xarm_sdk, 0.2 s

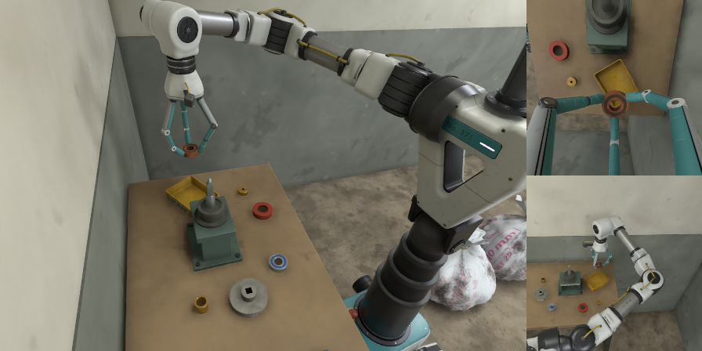R 538 -384 188, 0 0 -100, 82 -57 0, 39, tips 0 -24 198, 24 14 199, -22 13 199. Camera 665 282 648, -35 -69 -63, -91 41 6
arm.set_servo_cartesian([538.0, -384.5, 187.6, -179.8, 0.1, 55.1])
arm.set_gripper_position(188)
arm.move_thumb(0.0, -24.1, 197.7)
arm.move_index(24.0, 13.8, 198.8)
arm.move_middle(-21.9, 13.3, 199.0)

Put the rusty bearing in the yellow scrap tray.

arm.set_servo_cartesian([537.5, -391.4, 116.9, -180.0, 0.1, 55.1])
arm.set_gripper_position(116)
arm.move_thumb(0.0, 11.1, 184.4)
arm.move_index(-23.0, -14.3, 174.8)
arm.move_middle(23.1, -13.7, 176.0)
